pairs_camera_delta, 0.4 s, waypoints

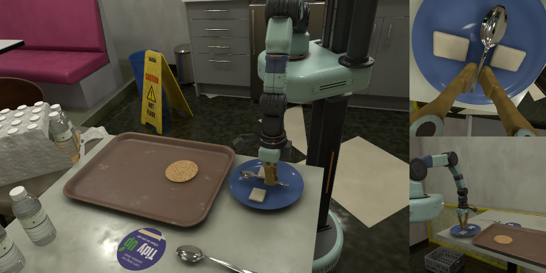R 177 111 816, 10 82 56, 40 -55 73, 5. Camera 602, -10 -82 -56

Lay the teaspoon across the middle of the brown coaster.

position x=-71 y=-46 z=-3 rotation rx=+0.0 ry=-0.1 rz=+0.0 grip=-5
